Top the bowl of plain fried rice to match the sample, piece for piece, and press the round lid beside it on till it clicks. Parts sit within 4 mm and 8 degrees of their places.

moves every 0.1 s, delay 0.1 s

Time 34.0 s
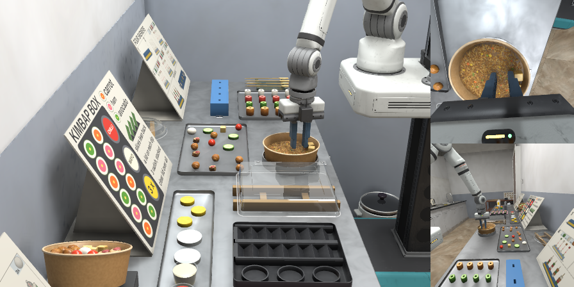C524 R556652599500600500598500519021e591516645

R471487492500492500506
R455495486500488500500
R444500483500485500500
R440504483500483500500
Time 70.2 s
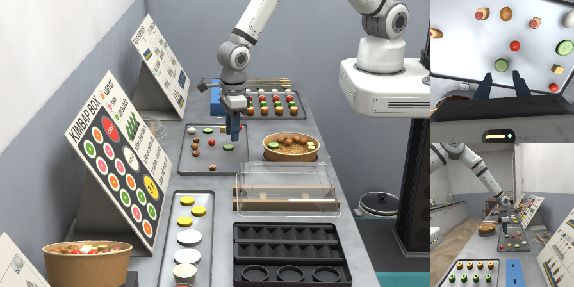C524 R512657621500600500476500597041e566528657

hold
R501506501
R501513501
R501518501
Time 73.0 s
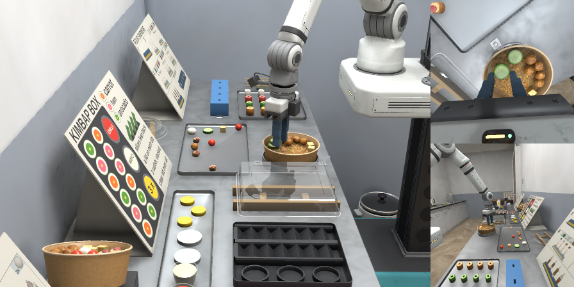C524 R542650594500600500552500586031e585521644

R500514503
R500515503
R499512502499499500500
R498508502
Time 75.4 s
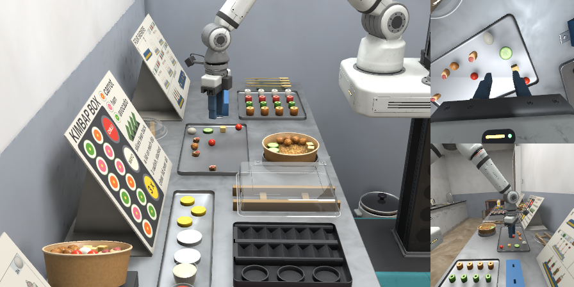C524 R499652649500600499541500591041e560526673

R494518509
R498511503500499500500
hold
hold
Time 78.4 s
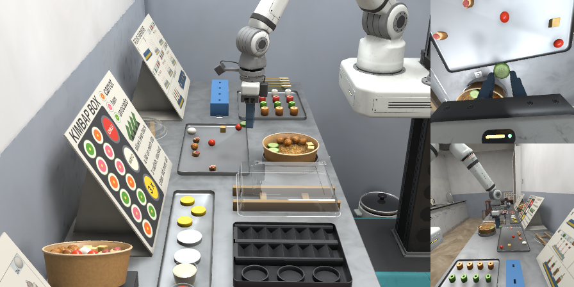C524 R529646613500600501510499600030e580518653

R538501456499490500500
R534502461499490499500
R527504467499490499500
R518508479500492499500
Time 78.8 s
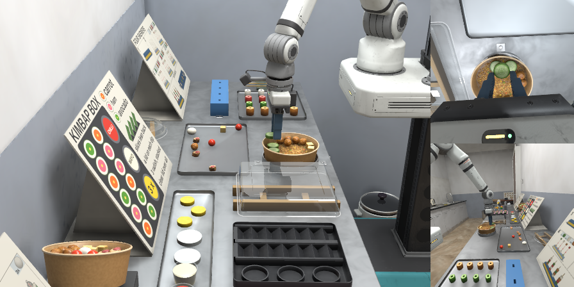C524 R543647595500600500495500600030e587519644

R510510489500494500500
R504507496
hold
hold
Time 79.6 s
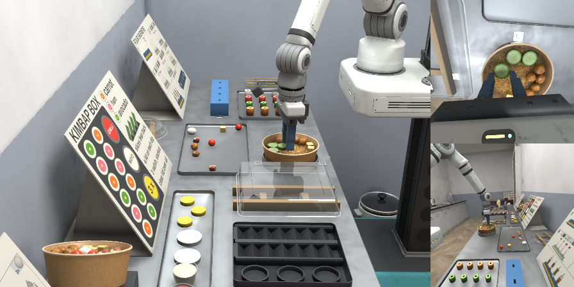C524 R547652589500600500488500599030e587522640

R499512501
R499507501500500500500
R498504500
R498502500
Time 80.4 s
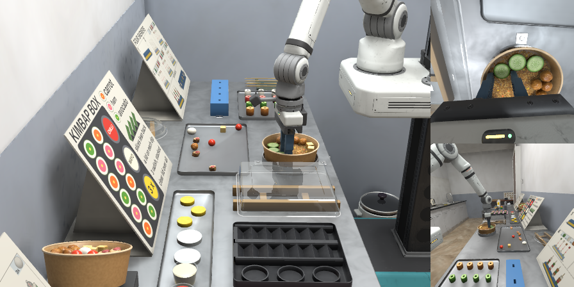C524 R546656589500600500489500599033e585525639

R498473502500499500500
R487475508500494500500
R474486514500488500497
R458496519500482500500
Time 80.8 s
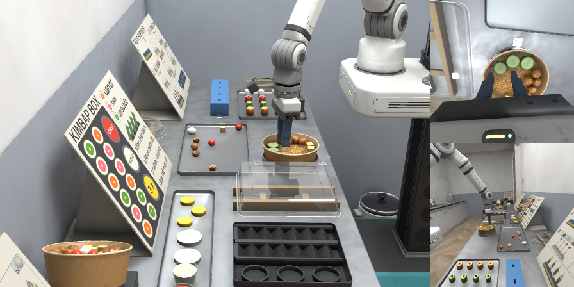C524 R541647591500600500480500598033e585521644

R449500524500478500500
R444501526500477500500
R444501527500476500500
R444501527501476501500
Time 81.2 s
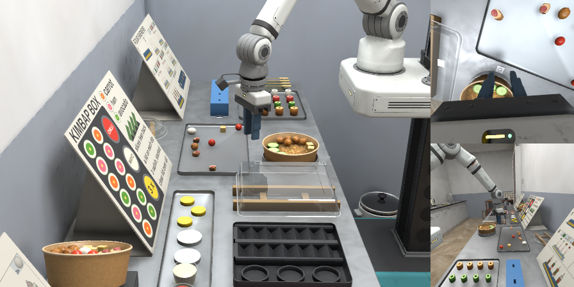C524 R518647601501600500449501586030e573526649

R444502526501476501500
R444505526500476501500
R446509525500476500500
R455515522500476500500
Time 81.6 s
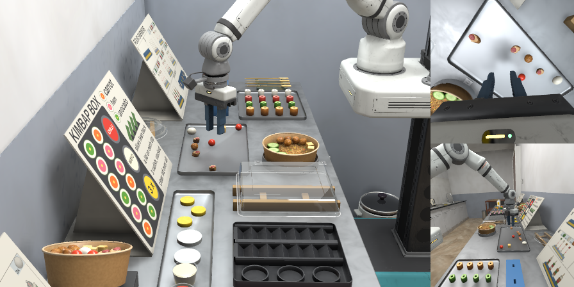C524 R495648612501600500422501563030e561536655

R466520517500477501500
R480520510500482501500
R491516505500487501500
R498510502
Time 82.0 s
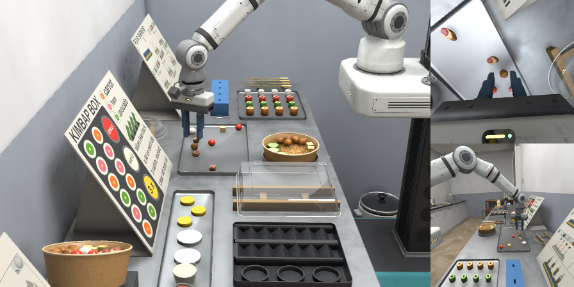C524 R484656616501600500408501540030e554546656

R500504501500498501500
hold
hold
hold
R501506502
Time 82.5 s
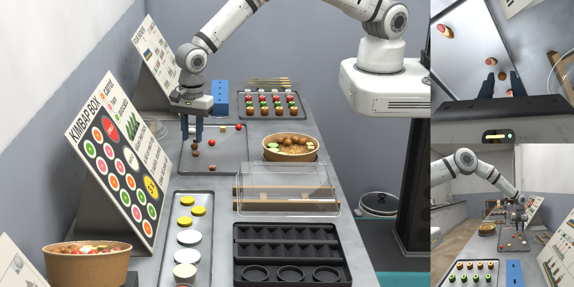C524 R484657616500600500408500538030e554546656

R502512502
R502516502
R501515501
R500510501
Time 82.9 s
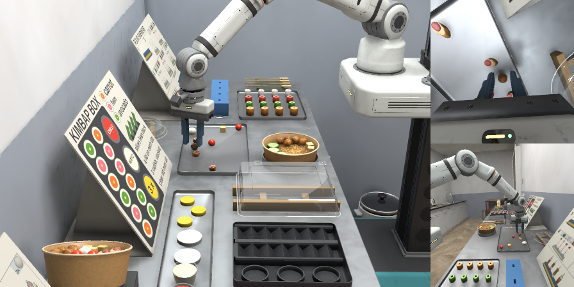C524 R485662617500600500408500538030e553549655

R500505501500500500487
R501503501
hold
hold
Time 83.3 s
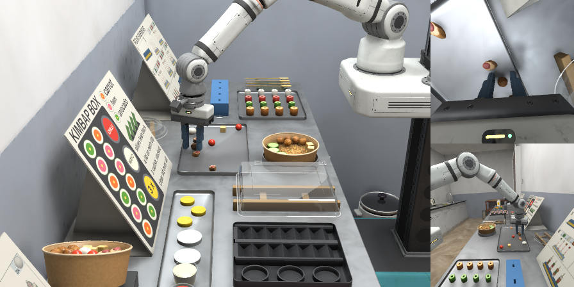C524 R485664616500600500408500538021e552550655

R500498502
R500489502
R502479501
R510469499500497500500
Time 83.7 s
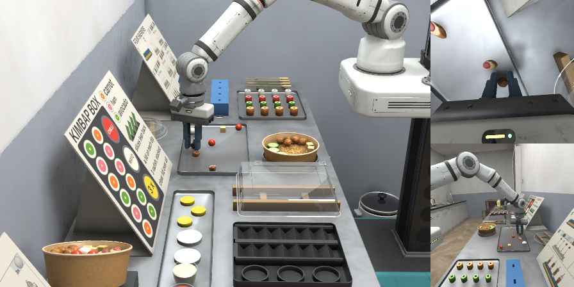C524 R485661617500600500408500538020e554547656

R520464497500494500500
R537468493500491500500
R553478489500489500500
R562488487500488499500
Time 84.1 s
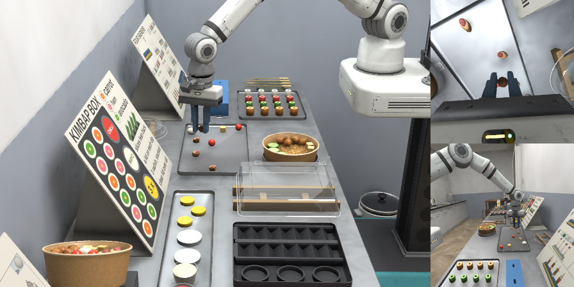C524 R496647614499600500404499529020e564531656

R565495487500488499500
R565500487500489499500
R565501487500489499500
R565501486500488499500
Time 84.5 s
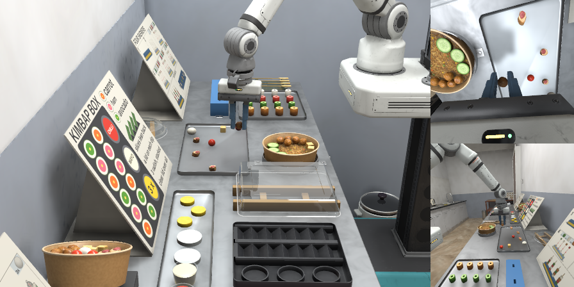C524 R523645608500600500401500512020e578520652

R564501487500488500500
R557502489499488500500
R546504491499489499500
R531508494500491499500
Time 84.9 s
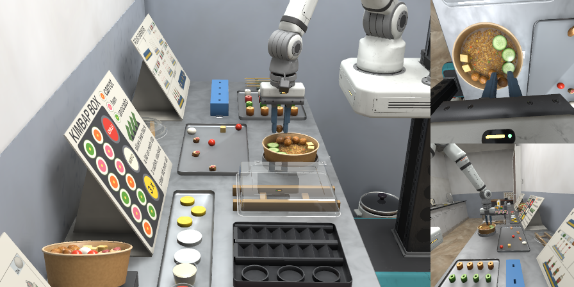C524 R548645602499600500400499495020e590513649

R518511497500494499500
R508508499500497499500
hold
hold
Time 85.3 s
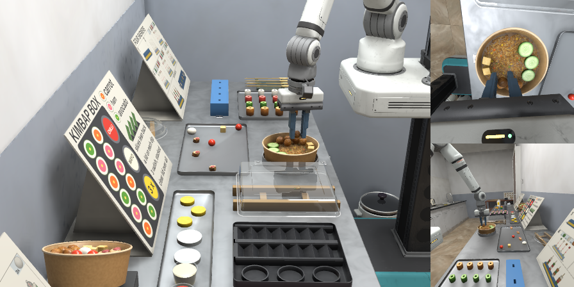C524 R555648600500600500401500487020e591514647

hold
R500508501
R501515501
R501516501
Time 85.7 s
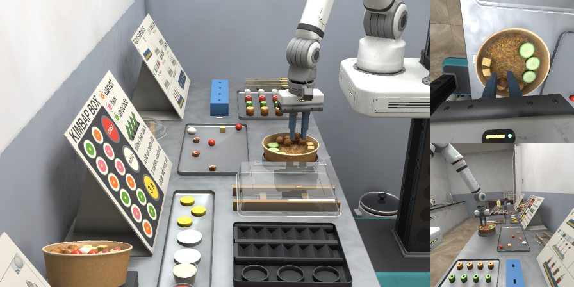C524 R555651600500600500401500487020e590516645

R501512501
R501508503
R501504503
R500502503
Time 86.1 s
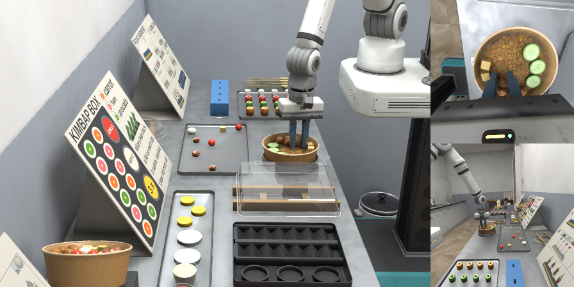C524 R556655601500600500401500487020e589518644

R500502502499500500503
hold
R500499501500500500500
R500487501
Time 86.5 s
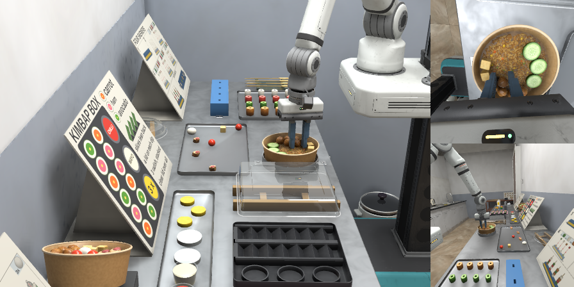C524 R556655601500600500401500487023e589518644

R498477502500501500500
R487479510500508500500
R473487519500516500509
R457495527500523500500
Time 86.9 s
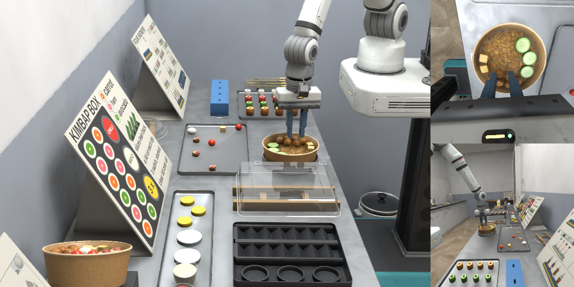C524 R550647604500600500400500499031e589514650

R448499533500528500500
R444501536500530500500
R444502537500531500500
R444501537500531500500
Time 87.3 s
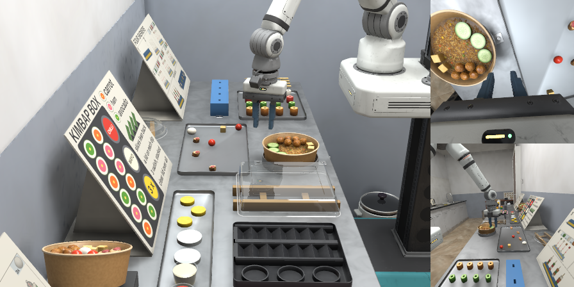C524 R528647618500600500409500541032e577517658

R445501537500531500500
R444501536500531501500
R444502536500531501500
R444504536500531500500
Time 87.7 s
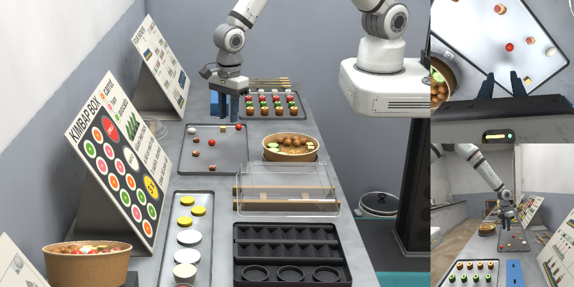C524 R504647633500600500436500577032e565523666

R446508535500530500500
R454515530500530500500
R465520524500530501500
R479520514500524501500
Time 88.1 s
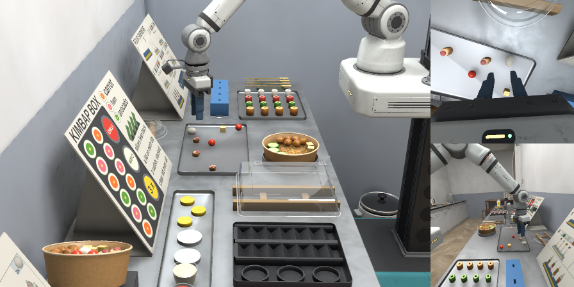C524 R484652646501600500476500597032e554535672

R490517507500516501500
R498511502500508501500
hold
R501501501
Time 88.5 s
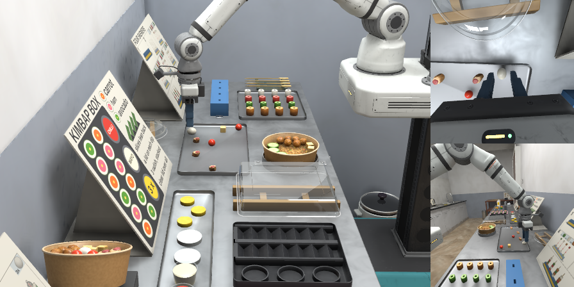C524 R482657648500600500492500600032e551539672

hold
R500502501500501500500
R501506501500504500500
R503512501500506500500
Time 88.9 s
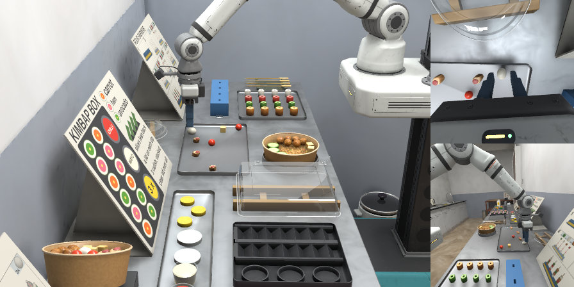C524 R482658648500600500494500600032e551539672

R502515501499505500500
R501514501
R500510501
R501507501500500500488
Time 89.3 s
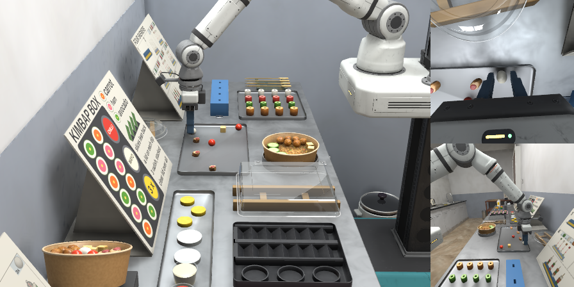C524 R482663648500600500498500600032e549542672

hold
R500501501
hold
R500499501500500500497
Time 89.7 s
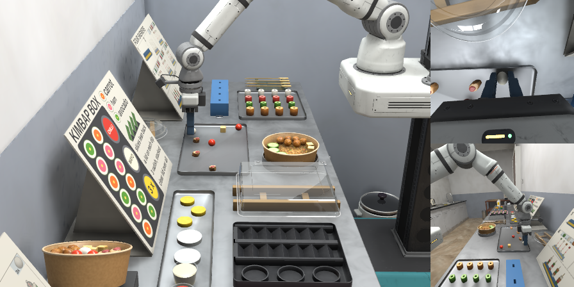C524 R482664648500600500498500600021e549543672

R501490501
R502479500500499500500
R507469496500495500500
R516465490500490500500
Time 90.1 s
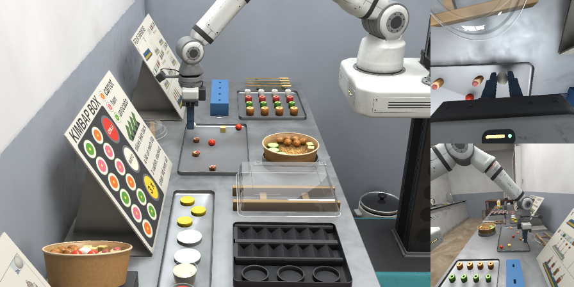C524 R483656647500600500496500600021e552537672

R531469479500485500500
R544478470500482499500
R551489465500481499500
R552496464500481500500
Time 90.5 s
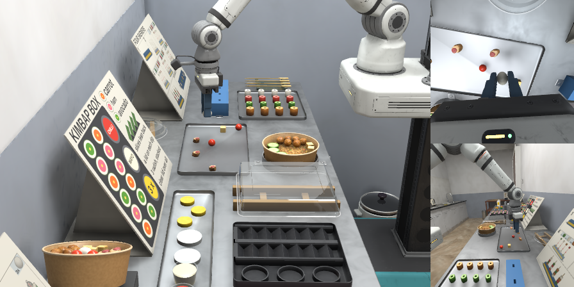C524 R500645635500600500471500596021e564525667

R553500463500481500500
R553500463500480499500
R553501463500480499500
R553501463500481499500
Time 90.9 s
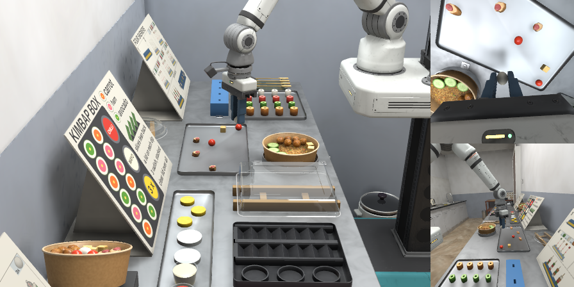C524 R522645619499600501445499584021e575518658

R554501463499481499500
R552501464499480500500
R546502468500480500500
R538504474500481499500
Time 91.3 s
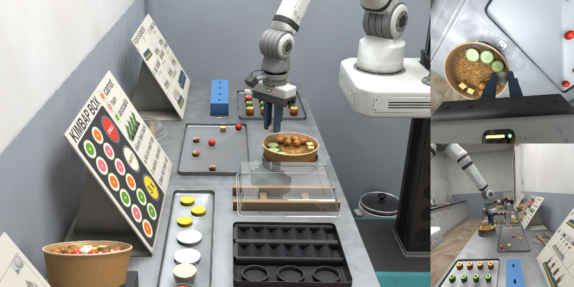C524 R543645603499600501423499564021e587515650

R525507482499485499500
R514510491499490499500
R506508497500495500500
hold
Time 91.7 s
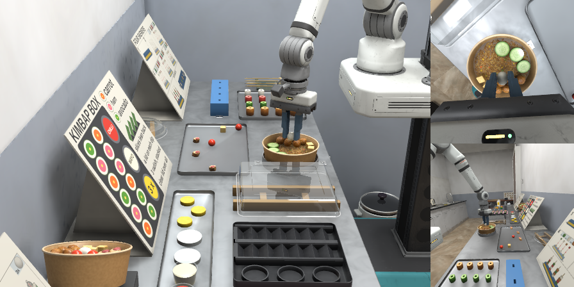C524 R551648598500600500414500551021e589516646

hold
hold
R500508502
R501514502
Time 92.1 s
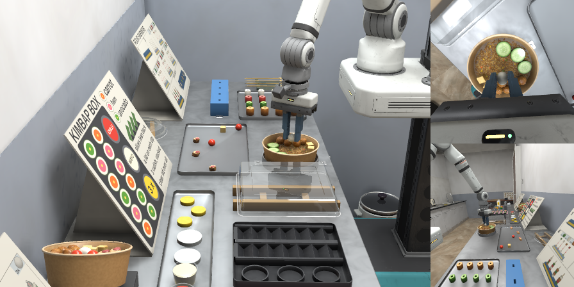C524 R551649598500600500414499551021e589517645

R500516502499499500500
R500512502499499500500
R501508502
R501504502
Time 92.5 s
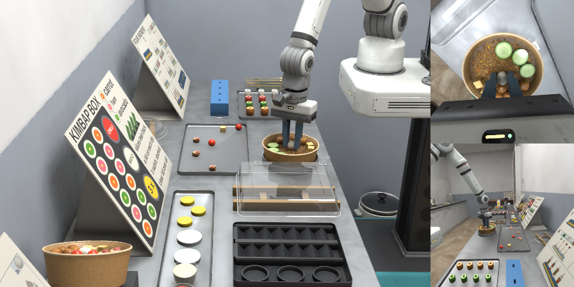C524 R551655598500600500414500550021e587519643

R500502502
R500502502500500500503
hold
R500499501
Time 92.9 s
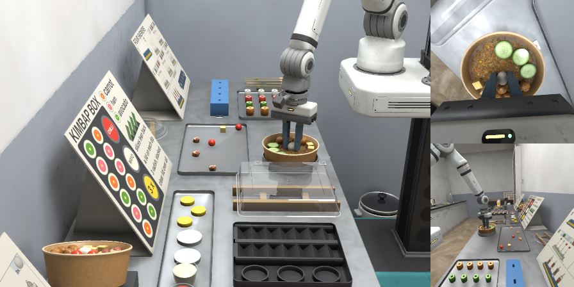C524 R551655598500600500414500550022e587520643

R500488501
R499477503
R493478513500504500500
R485487526500508500506
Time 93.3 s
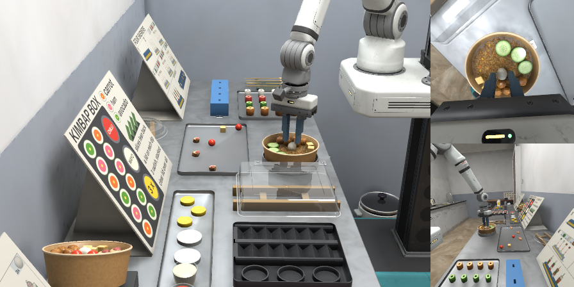C524 R550648600499600500415500552024e589515647

R475496539500512499500
R470499548500514499500
R468501552500515500500
R469501553500515500500
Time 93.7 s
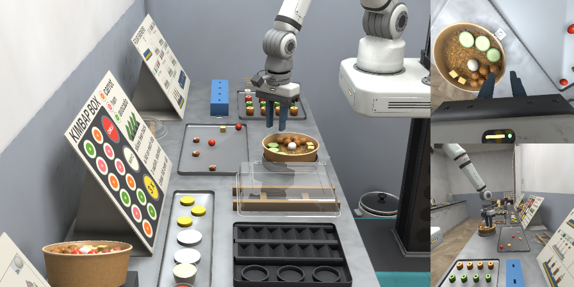C524 R539647618500600500426500568030e583513657

R469501553500515500500
R468502552500515500500
R469505552500516500500
R470509550501516500500
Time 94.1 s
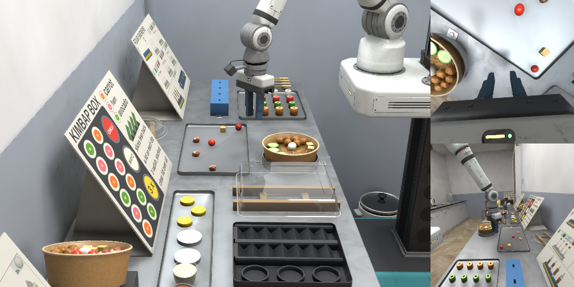C524 R526647640500600499443501582030e575513669

R474515543501515501500
R480520533500514501500
R488520520500512500500
R495517510500508500500
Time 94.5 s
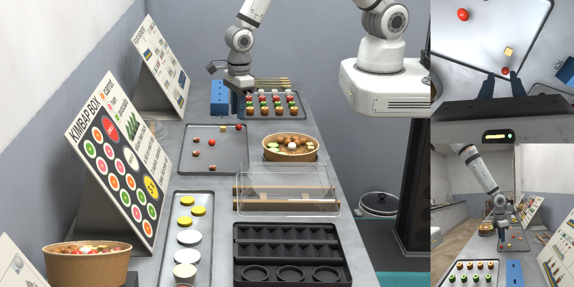C524 R517654654500600500462501592030e566518675

R499510503500504500500
hold
hold
R501506500
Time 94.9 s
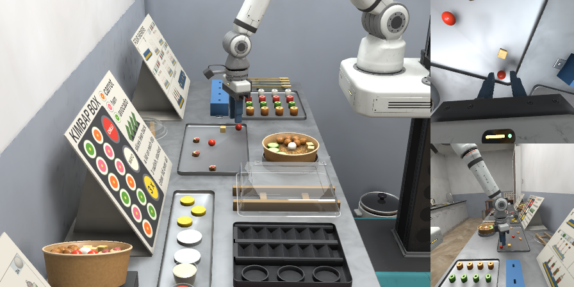C524 R517657655500600500465500594030e565520675

R502512499
R502515500
R501514501
R501509501
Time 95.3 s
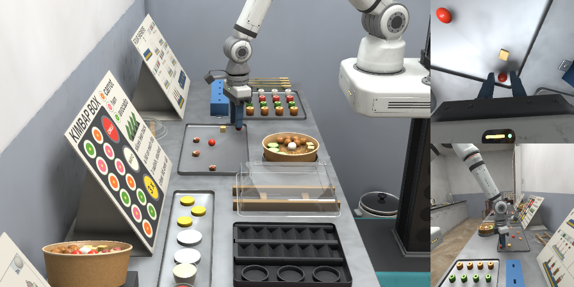C524 R517662654500600500465500594030e563523674

R500506501500500500487
hold
hold
hold
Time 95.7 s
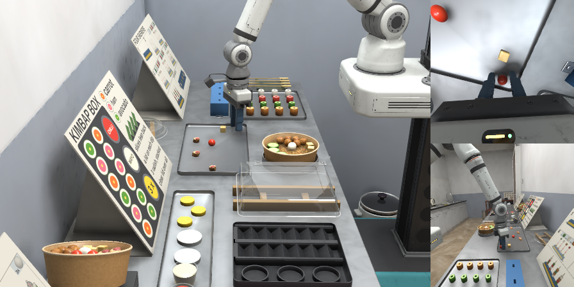C524 R517663654500600500465500594021e562524673

hold
hold
R500499501
R500490501
R501479500
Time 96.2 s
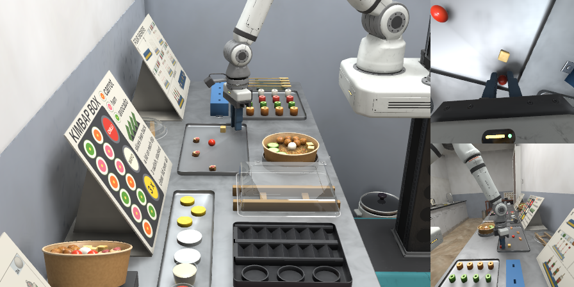C524 R517662654500600500465500594019e563523673

R505469493
R510464483
R519469465
R526479451500500500500
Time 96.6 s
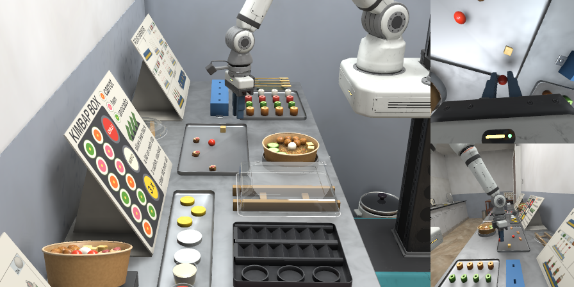C524 R520649649500600500465500594019e573514672

R530490442
R530497440
R530500440
R530501441
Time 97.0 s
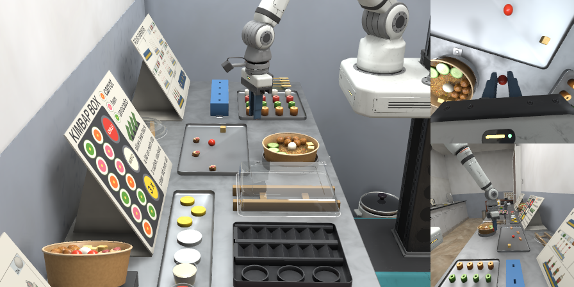C524 R532645624499600501465499594019e581513659

R527502447
R523505457
R515508472
R508510484
